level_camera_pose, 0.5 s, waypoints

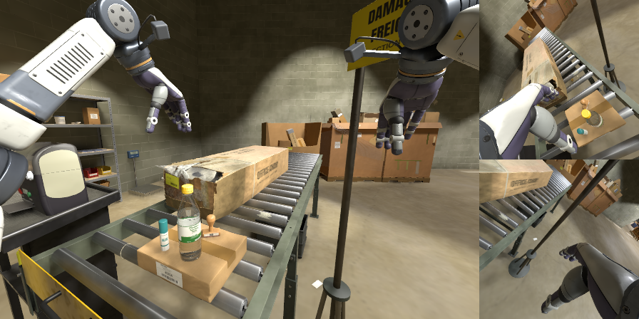R 317 40 387, 0 100 0, 46 0 89, 96, tips 15 -12 123, 21 106 124, 4 106 125, -13 107 122, -28 104 102. L -175 3 468, 0 100 0, -46 0 -89, 96, tips 15 12 123, 21 -106 124, 4 -106 125, -13 -107 122, -28 -104 102. Base. Camera 437, 0 18 98, 100 0 0
R579510347500600500546500589096t500500500i500500500m500500500r500500500l500500500 L456501367500600500454500411096t500500500i500500500m500500500r500500500l500500500 B500500500

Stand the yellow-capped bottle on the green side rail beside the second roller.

L458509370500600500446500416076t500486501i500516501m500515500r500515500l500511505
